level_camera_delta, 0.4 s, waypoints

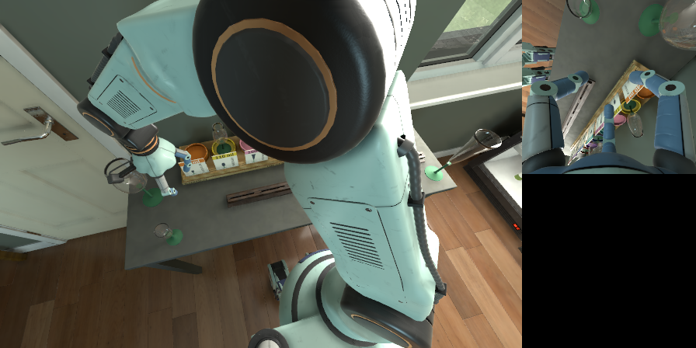R -240 508 257, 0 100 0, -23 0 97, 67, tips 0 -42 147, 36 21 146, -36 21 147. Base. Head -14 62. Camera 717, 0 88 47, 100 0 0

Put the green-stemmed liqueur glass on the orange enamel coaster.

R454547390499500500499i499500500m500500500 B500500500 E501500
